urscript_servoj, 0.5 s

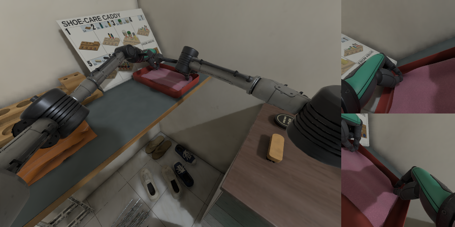R joints 100 -2 -85 55 30 -64 77, 744 90 25, 38 6 -92, 92 -11 37, 0, tips 14 40 125, 17 54 126, 6 45 63, -10 43 56, -22 42 51. L joints 88 29 -52 42 72 -36 -9, 837 271 27, 42 -18 -89, -89 14 -44, 0, tips 14 -39 125, 17 -52 126, 6 -45 63, -10 -43 56, -22 -41 51. Torso joints 159. Base. Head 14 30. Camera 191 22 314, 70 21 -68, 24 -97 -6
servoj([1.7376, -0.0289, -1.4861, 0.9659, 0.5223, -1.1172, 1.3402]) # right
rq_move(255) # right
set_thumb([0.014, 0.040, 0.125]) # right
set_index([0.017, 0.054, 0.126]) # right
set_middle([0.006, 0.045, 0.063]) # right
set_ring([-0.010, 0.043, 0.056]) # right
set_little([-0.022, 0.042, 0.051]) # right
servoj([1.5301, 0.5070, -0.9052, 0.7319, 1.2507, -0.6295, -0.1565]) # left
rq_move(255) # left
set_thumb([0.014, -0.039, 0.125]) # left
set_index([0.017, -0.052, 0.126]) # left
set_middle([0.006, -0.045, 0.063]) # left
set_ring([-0.010, -0.043, 0.056]) # left
set_little([-0.022, -0.041, 0.051]) # left
set_torso([0.159])
set_base([0.000, 0.000, 0.0000])
set_head([0.2456, 0.5237])

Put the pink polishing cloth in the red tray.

servoj([1.7256, -0.0363, -1.4901, 0.9308, 0.5081, -1.0831, 1.3413]) # right
rq_move(254) # right
set_thumb([0.017, 0.059, 0.118]) # right
set_index([0.020, 0.034, 0.118]) # right
set_middle([0.006, 0.045, 0.062]) # right
set_ring([-0.011, 0.042, 0.056]) # right
set_little([-0.021, 0.042, 0.051]) # right
servoj([1.5377, 0.4643, -0.8949, 0.6576, 1.2703, -0.6030, -0.2149]) # left
rq_move(254) # left
set_thumb([0.017, -0.057, 0.118]) # left
set_index([0.020, -0.034, 0.119]) # left
set_ring([-0.011, -0.043, 0.056]) # left
set_little([-0.021, -0.041, 0.051]) # left
